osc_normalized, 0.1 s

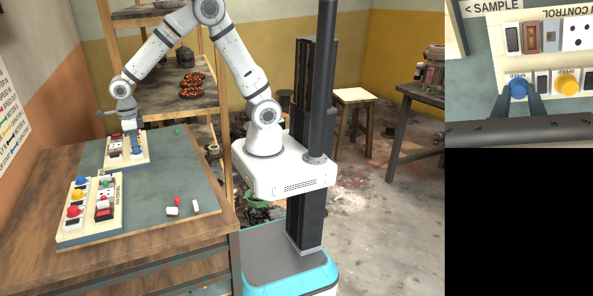R 536 -50 81, 0 -1 -100, -2 -100 1, 26. Base. Camera 485 962 566, -23 -85 -47, -95 30 -7

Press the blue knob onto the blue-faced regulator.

[0.000, 0.000, 0.009, 0.000, 0.000, 0.000, 0.35, 0.000, 0.000, 0.000]
